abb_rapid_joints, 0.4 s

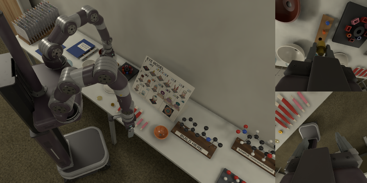R joints 22 28 25 117 0 11 -22, 345 -302 206, 0 0 -100, 0 -100 0, 94. L joints 25 55 23 85 -1 17 8, 426 361 96, -1 0 -100, 55 -84 0, 32. Torso joints 836. Base. Camera 162 -811 1275, 25 55 -80, 93 -37 4
T_ROB_R: MoveAbsJ [21.8,27.7,24.7,116.8,0.1,10.8,-21.8], vmax, fine, tool0;
T_ROB_R: g_MoveTo 94.0;
T_ROB_L: MoveAbsJ [25.2,54.8,23.5,84.8,-0.6,17.3,8.4], vmax, fine, tool0;
T_ROB_L: g_MoveTo 32.1;
Set_torso [835.9];
Set_base [0.0,0.0,0.0];

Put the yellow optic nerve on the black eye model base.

T_ROB_R: MoveAbsJ [21.8,27.8,24.7,116.8,0.1,10.8,-21.9], vmax, fine, tool0;
T_ROB_L: MoveAbsJ [18.1,58.2,19.6,78.3,-0.6,24.5,9.0], vmax, fine, tool0;
T_ROB_L: g_MoveTo 22.4;
Set_base [0.0,-0.1,0.0];
